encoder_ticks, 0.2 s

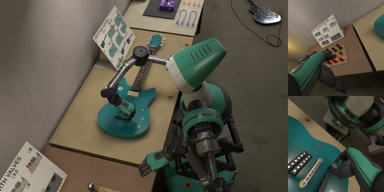R joints 115 22 -98 83 135 -96 -103, 448 -21 85, 1 -1 -100, -96 26 -1, 4, tips 15 33 124, 16 60 126, 6 45 63, -10 43 56, -22 42 51. L joints 0 70 73 128 92 -113 20, 337 416 258, 0 0 -100, -100 0 0, 96, tips 15 12 123, 21 -106 124, 4 -106 125, -13 -107 122, -28 -104 102. Torso joints 143. Base. Camera 393 1038 1400, -2 -68 -74, -100 6 -3
3362,2295,930,2991,3586,950,873,4,15,33,124,16,60,126,6,45,63,-10,43,56,-22,42,51,2048,2844,2880,3499,3094,767,2273,96,15,12,123,21,-106,124,4,-106,125,-13,-107,122,-28,-104,102,143,0,0,2048

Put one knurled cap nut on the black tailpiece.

3361,2292,930,2987,3586,950,872,0,16,42,121,17,51,123,6,45,63,-10,44,56,-22,42,51,2048,2844,2880,3499,3094,767,2273,96,15,12,123,21,-106,124,4,-106,125,-13,-107,122,-28,-104,102,143,0,0,2048
